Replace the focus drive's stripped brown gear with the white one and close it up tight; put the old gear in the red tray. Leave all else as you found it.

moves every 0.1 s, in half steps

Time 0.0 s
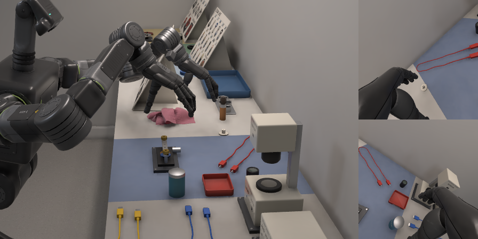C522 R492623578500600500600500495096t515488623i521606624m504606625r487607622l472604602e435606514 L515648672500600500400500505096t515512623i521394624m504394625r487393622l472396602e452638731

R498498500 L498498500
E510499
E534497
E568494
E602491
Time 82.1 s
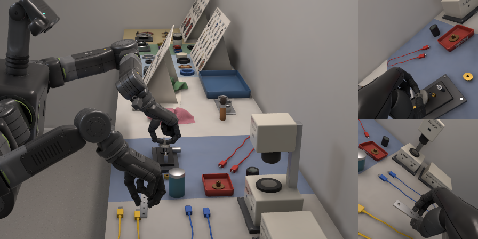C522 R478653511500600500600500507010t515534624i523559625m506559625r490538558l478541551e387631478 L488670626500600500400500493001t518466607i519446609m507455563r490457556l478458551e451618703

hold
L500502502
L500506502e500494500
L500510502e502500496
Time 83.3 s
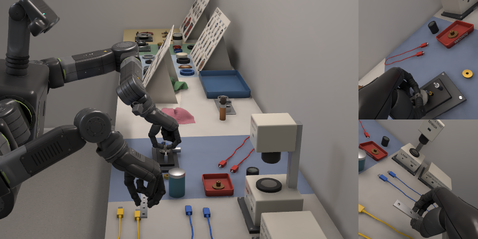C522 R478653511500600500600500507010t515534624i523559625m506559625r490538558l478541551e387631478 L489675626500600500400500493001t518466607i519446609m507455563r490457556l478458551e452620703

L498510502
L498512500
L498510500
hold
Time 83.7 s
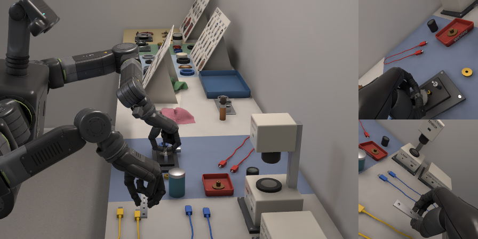C522 R478653511500600500600500507010t515534624i523559625m506559625r490538558l478541551e387631478 L489677626500600500400500493001t518466607i519446609m507455563r490457556l478458551e452621703

hold
L498500502
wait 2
L498500500500502500500t500497498i500505497
L498500500500504500500t499500500i500501500
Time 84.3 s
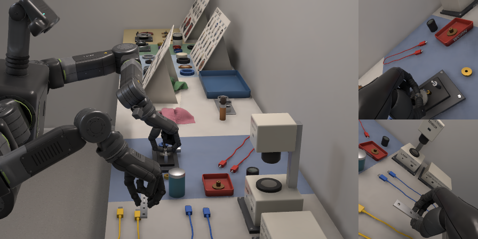C522 R478653511500600500600500507010t515534624i523559625m506559625r490538558l478541551e387631478 L489678626500600500400500494001t518466607i519446609m507455563r490457556l478458551e452621703

Lt500501500i500499500
L498498502t500502500i500498500
Lt500503500i500498500
L498496502t500503500i500497500
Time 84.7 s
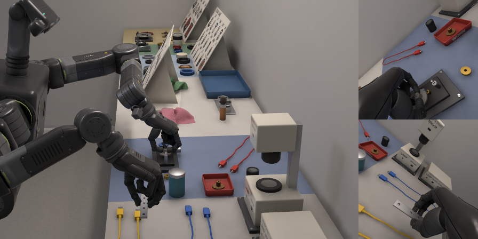C522 R478653511500600500600500507010t515534624i523559625m506559625r490538558l478541551e387631478 L489678626500600500400500495005t517469607i519444609m507455563r490457556l478458551e452621703

L498484502t500508500i499489499m500501504r500502504l500502503
L498470502t499512500i498485499m500500506r500501503l500501503
L498450504t499508499m500500506r500502507l501502506e494468504
L497440514t499502500m499500506l501501503
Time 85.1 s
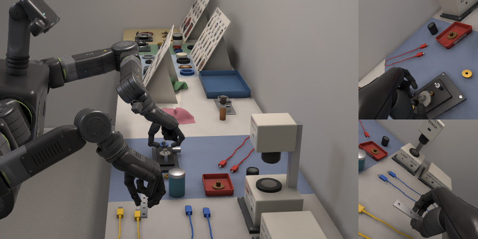C522 R478653511500600500600500507010t515534624i523559625m506559625r490538558l478541551e387631478 L489672626500600500400500495022t517480606i517429608m507455569r490459561l478460555e451619704

L496438545t500498500m499501505r500500504
L492452577500498502500m500501504r500500502l500500502
L491472607r500500502
L490490617500498500500e436504600
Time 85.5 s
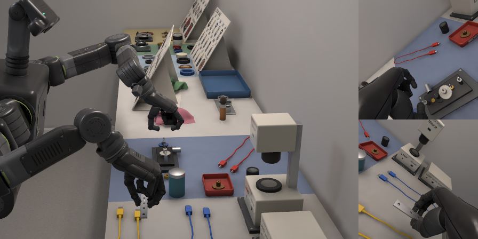C522 R478653511500600500600500507010t515534624i523559625m506559625r490538558l478541551e387631478 L488664641500600500400500494020t517478607i517428608m506456574r490459565l478460558e445615714

L489510611500498500500r500500502l501500501e435512590
L490526599l501500501e438518578
L493544565
L497556534l500501501
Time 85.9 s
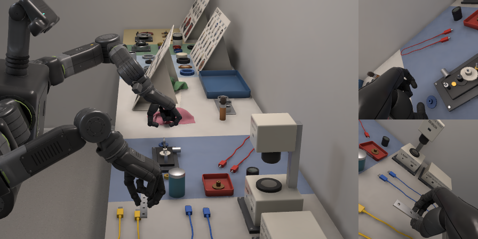C522 R478653511500600500600500507010t515534624i523559625m506559625r490538558l478541551e387631478 L486670657500600500400500493020t517477607i517428608m506456574r490459566l479460559e434618729

L499554510
L498542504
L498524502
hold
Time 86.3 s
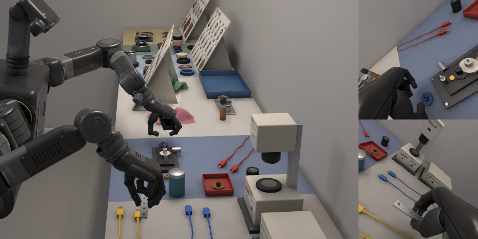C522 R478653511500600500600500507010t515534624i523559625m506559625r490538558l478541551e387631478 L486677657500600500400500493020t517477607i517428608m506456574r490459566l478461560e434623730

hold
hold
L498508500t500497500i500503500
L498520500t500495500i500505500
L498530500i501505500
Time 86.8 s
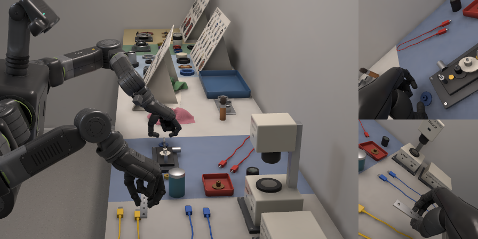C522 R478653511500600500600500507010t515534624i523559625m506559625r490538558l478541551e387631478 L486679657500600500400500493017t517475607i517431608m507456574r490459566l478461560e434624730

L500530500i501505500
L500526500i501505500
L500518502t500499500i500505500
L498510502t500498500i500505500
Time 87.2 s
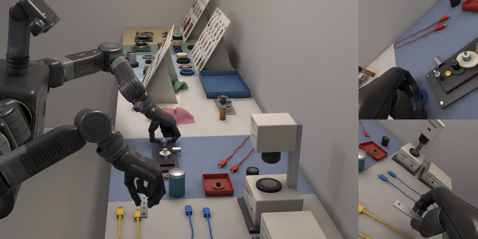C522 R478653511500600500600500507010t515534624i523559625m506559625r490538558l478541551e387631478 L487684657500600500400500493010t517472607i518437608m507456574r490459566l478461560e434627730

Lt501497500i501505500
Lt501496500i501505500
Lt501496500i501505500
Lt500496500i500505500
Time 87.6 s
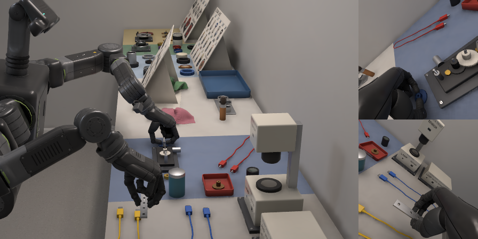C522 R478653511500600500600500507010t515534624i523559625m506559625r490538558l478541551e387631478 L487685657500600500400500493003t518468607i519443608m507456574r490459566l478461560e434627730

Lt500496500i500505500
Lt500500499i500501499
Lt501497497i501503497m500500499r500500498l501499499
L498496502t501494496i502506496m500500497r500500497l501499497e500492500
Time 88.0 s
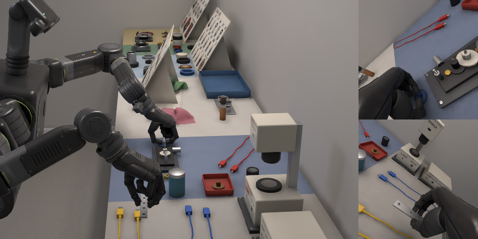C522 R478653511500600500600500507010t515534624i523559625m506559625r490538558l478541551e387631478 L486685657500600500400500493001t518467607i519445608m507456574r490459566l478461559e434627730

L498492500t500493496i501507496
L498484500t500493497i501508496m500500497r500500497l501500497
L498480500m500500497r500500497
L498472502m500500497l500500498
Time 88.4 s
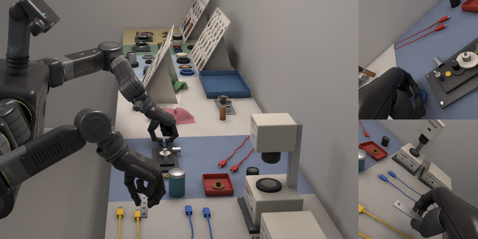C522 R478653511500600500600500507010t515534624i523559625m506559625r490538558l478541551e387631478 L486683657500600500400500493000t518466606i519445608m507456570r490459563l479460556e434626730

L498468502m500500497r500500497l500500498
L498464502
L498466502m500500497r500499497l500499498
L498476502
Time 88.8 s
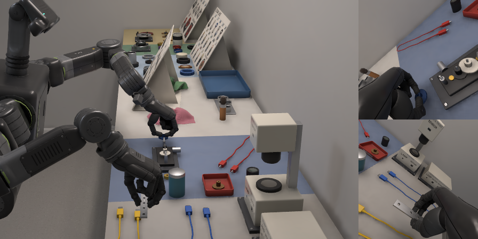C522 R478653511500600500600500507010t515534624i523559625m506559625r490538558l478541551e387631478 L486677657500600500400500493000t518466606i519445608m507456567r490459559l479460553e434623730

Lm500500497r500499497l500499498
hold
hold
Lm500499499r500499499l500499499
L498496500
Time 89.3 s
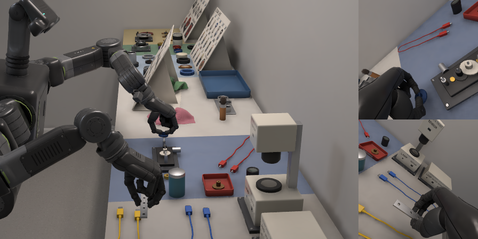C522 R478653511500600500600500507010t515534624i523559625m506559625r490538558l478541551e387631478 L486676657500600500400500493000t518466606i519445608m507456563r490458556l478459551e434622730

L498480500
L498460498
L501442484e509464485
L501438462
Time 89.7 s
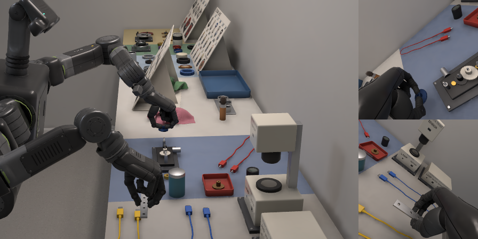C522 R478653511500600500600500507010t515534624i523559625m506559625r490538558l478541551e387631478 L487669655500600500400500493000t518466606i519445608m507455563r490458556l478458551e434620729

L504454425
L505476399500498500500
L506492387e568484402
L507496391e558484403
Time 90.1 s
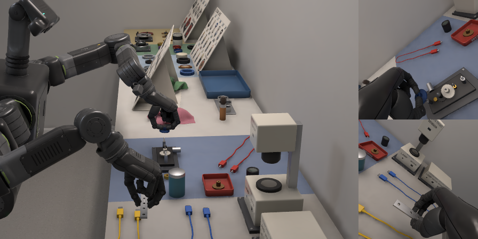C522 R478653510500600500600500507010t515534624i523559625m506559625r490538558l478541551e387631478 L488664637500600500400500492000t518466606i519445608m507455563r490458556l478458551e445615715

L504500403
L503504417498500498500
L501516440
L501526460
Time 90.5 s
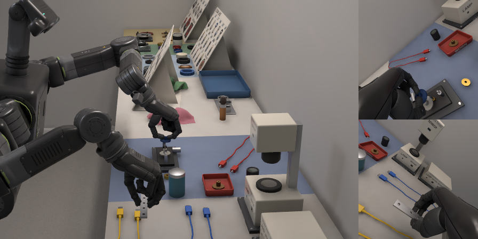C522 R478653511500600500600500507010t515534624i523559625m506559625r490538558l478541551e387631478 L489666622500600500400500492000t518466606i519445608m507455563r490458556l478458551e452614701

L500530480
L499526492
L498516500
hold
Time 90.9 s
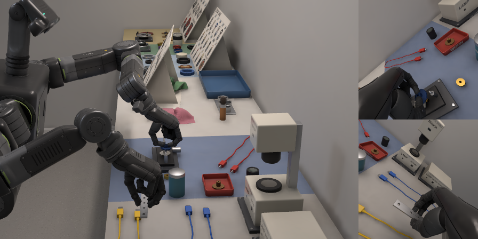C522 R478653511500600500600500507010t515534624i523559625m506559625r490538558l478541551e387631478 L489671620500600499400500492000t518466606i519445608m507455563r490458556l478458551e453617698

hold
hold
hold
L498502504i502509495r499499500
L498506504
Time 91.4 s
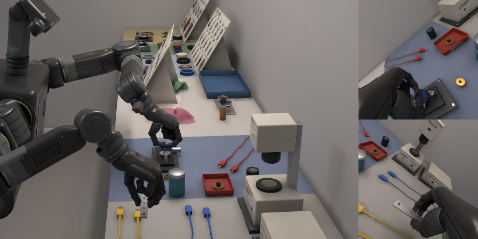C522 R478653511500600500600500507010t515534624i523559625m506559625r490538558l478541551e387631478 L489671620500600500400500492000t518466606i520445608m507455563r490457556l478458551e453617698

L498510504
L498510502
L498508502
L496512502
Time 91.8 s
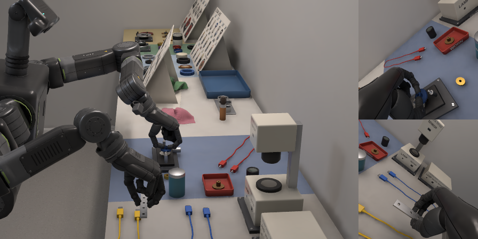C522 R478653511500600500600500507010t515534624i523559625m506559625r490538558l478541551e387631478 L489672621501600499400501492000t518466606i521445608m507455563r489457556l478458551e454618698

L498498502
hold
hold
hold
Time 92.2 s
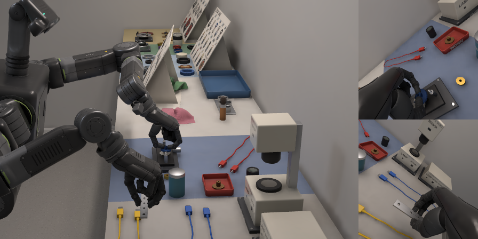C522 R478653511500600500600500507010t515534624i523559625m506559625r490538558l478541551e387631478 L489672621500600499400500492000t518466606i521445608m507455563r489457556l478458551e454618698

hold
hold
hold
L500500502502502500500
L498500502t502494498i500509494
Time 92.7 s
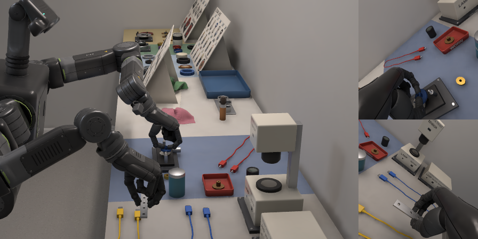C522 R478653511500600500600500507010t515534624i523559625m506559625r490538558l478541551e387631478 L489672621500600500400500493000t518466606i521446608m507455563r489457556l478458551e454618698

L498498504500500500500
L496498502
L496498502
L494498501
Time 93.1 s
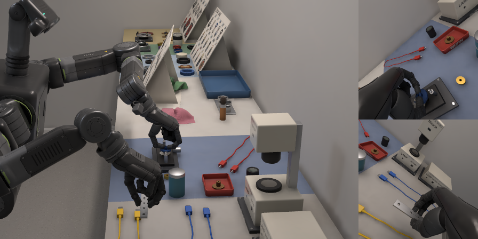C522 R478653511500600500600500507010t515534624i523559625m506559625r490538558l478541551e387631478 L489672621500600500400500492000t518466607i521446608m507455563r489457556l478458551e454618698

L494498499
L498498496
hold
L502500498
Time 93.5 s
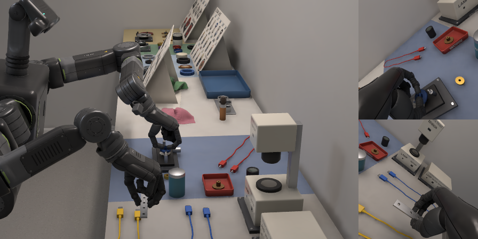C522 R478653511500600500600500507010t515534624i523559625m506559625r490538558l478541551e387631478 L489672620500600500400500492000t518466607i521446608m507455563r489457556l478458551e454618698

L502500502
L502500504
L501498506
L499498506
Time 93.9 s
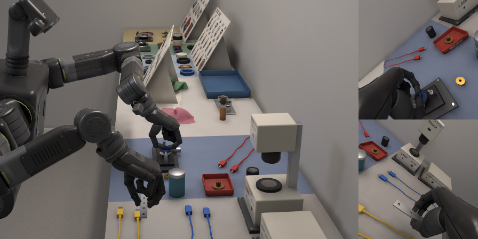C522 R478653511500600500600500507010t515534624i523559625m506559625r490538558l478541551e387631478 L489672621500600500400500493000t519466607i521446608m507455563r489457556l478458551e454619698

L497498506
L494498504
L492498501
L494498497
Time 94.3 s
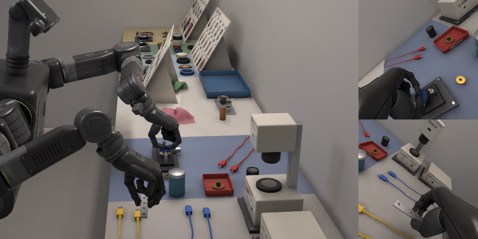C522 R478653511500600500600500507010t515534624i523559625m506559625r490538558l478541551e387631478 L489672621500600500400500492000t519466607i521446608m507455563r489457556l478458551e453619698

L496498494
L500498498
L500500500
L500500502
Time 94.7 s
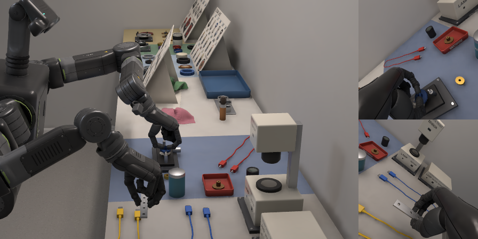C522 R478653511500600500600500507010t515534624i523559625m506559625r490538558l478541551e387631478 L489672620500600500400500492000t518466607i521446608m507455563r489457556l478458551e454619698

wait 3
L498500502
hold
L498502502
hold
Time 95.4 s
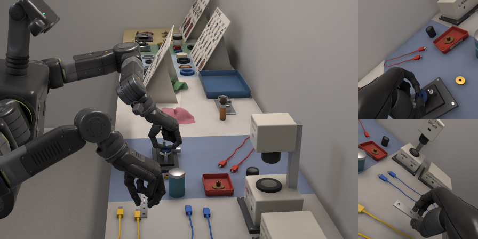C522 R478653511500600500600500507010t515534624i523559625m506559625r490538558l478541551e387631478 L489673621500600500400500492000t518466607i521446608m507455563r489457556l478458551e454619698

L498502500
L498504500
L498502500t502493497
L498504500
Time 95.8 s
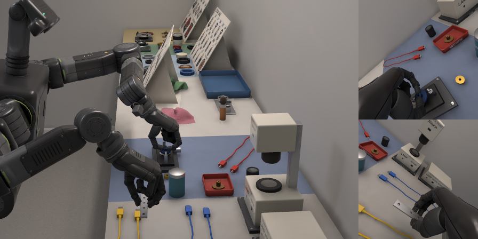C522 R478653511500600500600500507010t515534624i523559625m506559625r490538558l478541551e387631478 L489674621500600500400500492000t519466607i521446608m507455563r489457556l478458551e454619698

L498506500
L498510500
L498512500
L498512500
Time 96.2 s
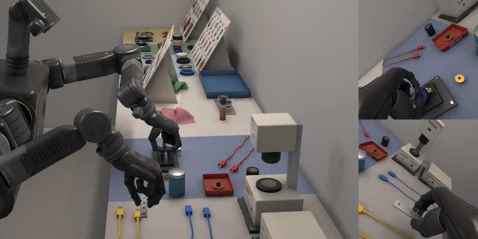C522 R478653511500600500600500507010t515534624i523559625m506559625r490538558l478541551e387631478 L489676621500600500400500492000t519466607i521446608m507455563r489457556l478458551e454620698

L500510500
L500508500
hold
hold
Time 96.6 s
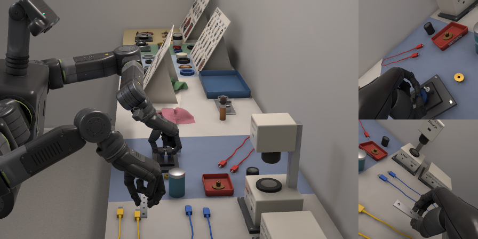C522 R478653511500600500600500507010t515534624i523559625m506559625r490538558l478541551e387631478 L489677621500600500400500492000t519466607i521446608m507455563r489457556l478458551e454622698

hold
L498498500500504500500t501495498i499507496
R498498504 Lt501498500i500502499
R500498520 L500498500500504500500t500501500i501500500
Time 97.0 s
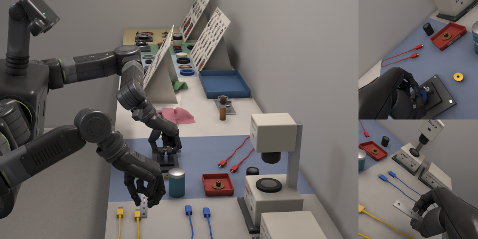C522 R478653511500600500600500507010t515534624i523559625m506559625r490538558l478541551e387631478 L489677621500600500400500494001t519467607i520446608m507455563r489457556l478458551e454622698

R502498542 Lt500502500i501499500
R504498568 Lt500502500i500498500
R505498586 L498496502t500503500i500497500
R507498606 L498484502t500505500i500493500m500500502r500501501l500501501
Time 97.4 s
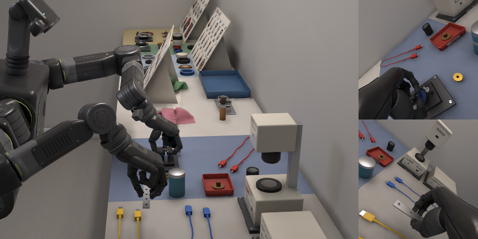C522 R479654523500600500600500507010t515534624i523559625m506559625r490538558l478541551e392629478 L489677621500600500400500495006t519470607i521443608m507455563r489457556l478458551e454622698

R510498618 L498468502t498511499i498487499m500501506r500500503e498478498
R509498626502498500500 L497446506t498511501i497486500m500500506r500502506l501502505e494466503
R509498630 L493430513t498505500m500500506r500501504l501501504e491460509
R509500628 L487420537i497495500m500500505r501503504l501501506e481460532
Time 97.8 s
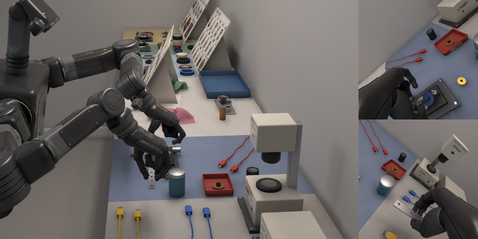C522 R481654546500600500600500508010t515534624i523559625m506559625r490538558l478541551e409624481 L489667622500600500400500495023t517480607i518428608m507456570r490459561l478460555e453616699

R509500630 L479420564m499501504r501502503e467460561
R509500630e613462557 L472430595r500501503l501501503e453468584
R509500630502498498500e612462567 L465448609m500500502e440480597
R509498628e607462577 L462470618500498500500m500500501r500499502l500500501
